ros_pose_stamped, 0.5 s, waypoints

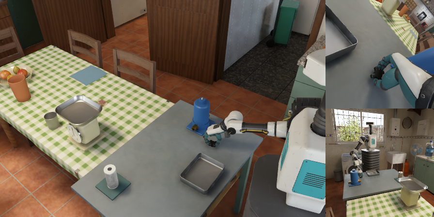R 382 -456 21, 0 0 -100, 100 0 0, 32, tips 16 23 125, 23 69 125, 7 70 125, -11 43 56, -22 42 50. Base. Camera 185 755 1258, 29 -72 -63, -94 -35 -3
pose: {position: {x: 0.3818, y: -0.4558, z: 0.0212}, orientation: {x: 0.706, y: 0.708, z: 0.000, w: 0.000}}
gripper: {position: 0.0320}
thumb: {thumb_x: 0.0156, thumb_y: 0.0227, thumb_z: 0.1245}
index: {index_x: 0.0228, index_y: 0.0694, index_z: 0.1251}
middle: {middle_x: 0.0068, middle_y: 0.0699, middle_z: 0.1251}
ring: {ring_x: -0.0105, ring_y: 0.0430, ring_z: 0.0556}
little: {little_x: -0.0221, little_y: 0.0416, little_z: 0.0505}
base: {forward: 0.0000, left: 0.0000, turn_left: 0.000}

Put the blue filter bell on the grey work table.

pose: {position: {x: 0.3817, y: -0.4569, z: 0.0237}, orientation: {x: 0.706, y: 0.708, z: 0.000, w: 0.000}}
gripper: {position: 0.0471}
thumb: {thumb_x: 0.0155, thumb_y: 0.0154, thumb_z: 0.1246}
index: {index_x: 0.0238, index_y: 0.0774, index_z: 0.1253}
middle: {middle_x: 0.0058, middle_y: 0.0775, middle_z: 0.1252}
ring: {ring_x: -0.0104, ring_y: 0.0405, ring_z: 0.0636}
little: {little_x: -0.0213, little_y: 0.0408, little_z: 0.0561}
